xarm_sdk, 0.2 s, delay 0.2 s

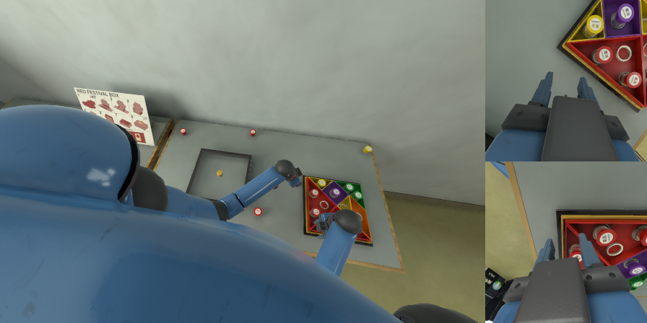R 314 -248 71, 0 -1 -100, 90 44 0, 50. L 500 -85 84, 34 -37 -86, -73 -68 0, 50. Base. Camera 90 28 850, 45 20 -87, 41 -91 0
right.set_servo_cartesian([314.4, -248.3, 71.2, -179.8, 0.3, 115.9])
right.set_gripper_position(448)
left.set_servo_cartesian([499.9, -85.5, 83.8, 179.9, -30.3, -46.8])
left.set_gripper_position(454)
base.move(0.0, 0.0, 0.0)

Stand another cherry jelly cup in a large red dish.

right.set_servo_cartesian([302.0, -126.7, 69.1, -180.1, -0.1, 115.8])
left.set_servo_cartesian([575.9, 16.6, 78.3, 180.3, -30.1, -33.4])
